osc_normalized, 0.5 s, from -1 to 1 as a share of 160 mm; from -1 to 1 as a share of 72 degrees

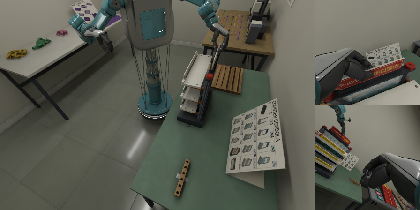R 392 -396 1228, 44 25 -86, 75 43 50, 19, tips 15 30 125, 24 64 126, 6 64 125. L 654 152 1198, 36 -33 -87, -70 -71 -2, 2, tips 15 -37 125, 24 -53 126, 7 -55 126. Base. Camera 1213 -452 1600, -63 25 -74, 42 91 -5

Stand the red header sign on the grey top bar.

[0.000, 0.000, 0.000, 0.000, 0.000, 0.000, 0.58, 0.000, 0.000, 0.000, 0.000, 0.000, 0.000, 0.000, 0.000, 0.000, 0.000, 0.000, 0.000, 0.000, 0.000, 0.000, 0.61, -0.005, 0.067, 0.002, 0.002, -0.072, 0.001, 0.001, -0.070, 0.002, 0.000, 0.000, 0.000]
